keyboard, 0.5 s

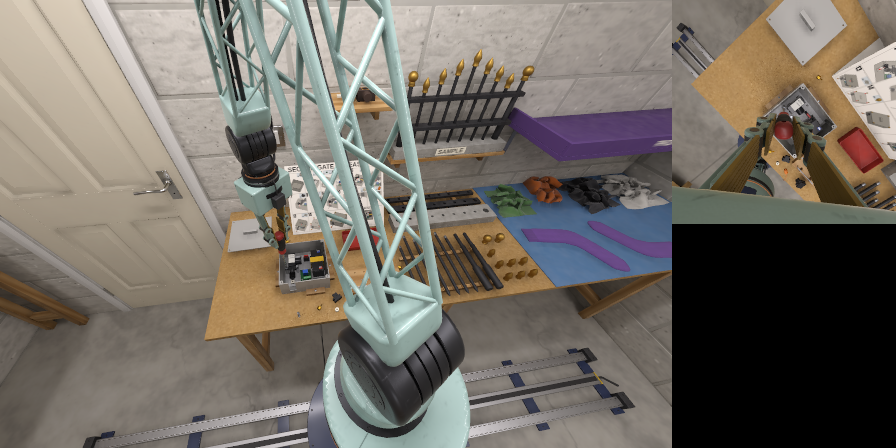R -188 605 506, 0 100 0, 63 0 78, 32. Base. Head -51 47. Camera 1653, 0 73 68, 100 0 0

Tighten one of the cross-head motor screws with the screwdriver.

> r5 q9 x31
